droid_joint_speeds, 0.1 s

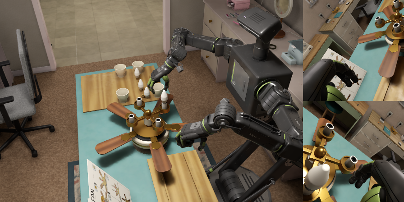R joints 86 50 -75 126 60 -91 73, 441 -165 258, 0 0 -100, 100 -2 0, 49, tips 14 14 124, 24 78 125, 6 78 125, -10 42 61, -22 40 57. L joints 118 77 -92 102 107 -76 -7, 433 345 368, 0 -1 -100, -82 57 0, 49, tips 15 -15 124, 24 -78 125, 6 -79 126, -9 -40 66, -22 -39 60. Torso joints 461. Base. Camera 709 1088 1220, -14 -77 -63, -98 21 -4

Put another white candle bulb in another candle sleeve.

[-0.21, 0.71, 0.11, -0.04, 0.04, 0.46, -0.58, 0.49, 0.000, 0.000, 0.000, 0.000, 0.000, 0.000, 0.010, -0.003, 0.003, 0.000, 0.002, 0.016, 0.000, 0.000, 0.000, 0.00, 0.00, 0.00, 0.00, 0.00, 0.00, 0.00, 0.49, 0.000, 0.000, 0.000, 0.000, 0.000, 0.000, 0.000, 0.000, 0.000, 0.000, 0.000, 0.000, 0.000, 0.000, 0.000, 0.000, 0.000, 0.000, 0.00]
